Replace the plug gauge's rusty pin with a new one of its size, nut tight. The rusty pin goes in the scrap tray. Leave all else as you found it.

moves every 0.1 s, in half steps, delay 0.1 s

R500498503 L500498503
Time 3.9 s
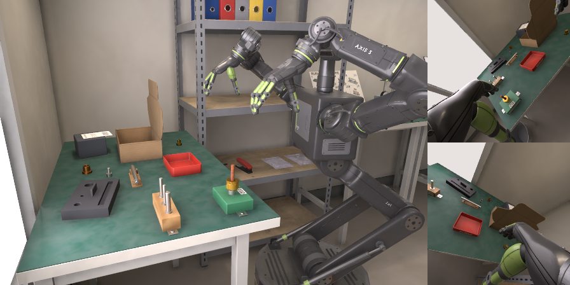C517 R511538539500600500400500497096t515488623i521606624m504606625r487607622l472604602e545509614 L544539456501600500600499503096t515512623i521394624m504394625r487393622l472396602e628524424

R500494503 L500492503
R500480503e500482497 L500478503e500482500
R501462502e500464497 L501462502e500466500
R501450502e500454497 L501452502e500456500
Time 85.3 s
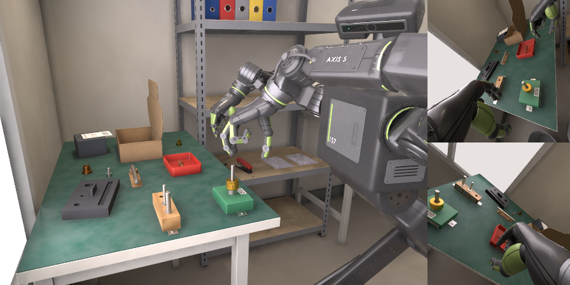C517 R510568501500600500405500469015t515526624i515569625m506543574r490540566l478539559e565534577 L521556416500600501589500453060t515491624i524415625m506416625r490459566l478461559e576506335

hold
hold
hold
hold
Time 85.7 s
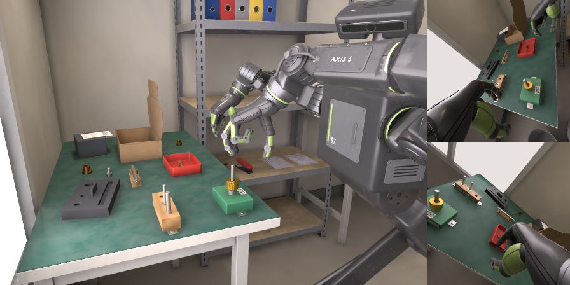C517 R510568501500600500405500469015t515526624i515569625m506543574r490540566l478539559e565534577 L522556415500600500589500454060t515491624i524415625m506416625r490459566l478461559e578507334

hold
L500500500
hold
hold
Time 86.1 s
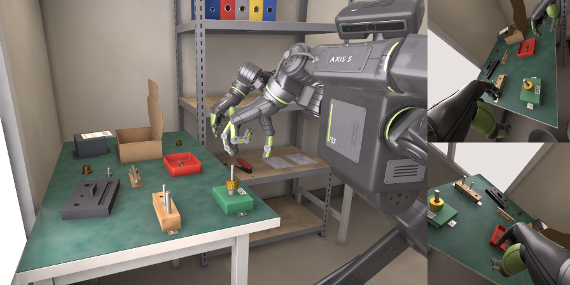C517 R510568501500600500405500469015t515526624i515569625m506543574r490540566l478539559e565534577 L521556415500600500589500454060t515491624i524415625m506416625r490459566l478461559e578507334

hold
hold
hold
hold
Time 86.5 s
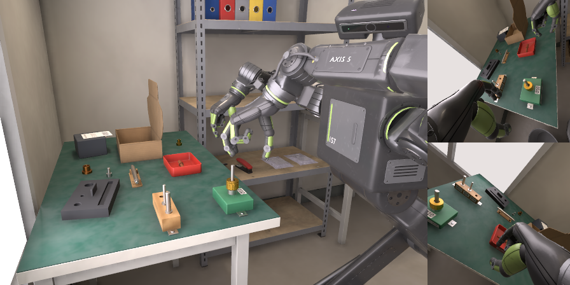C517 R510568501500600500405500469015t515526624i515569625m506543574r490540566l478539559e565534577 L521556415500600500589500454060t515491624i524415625m506416625r490459566l478461559e578507334

done
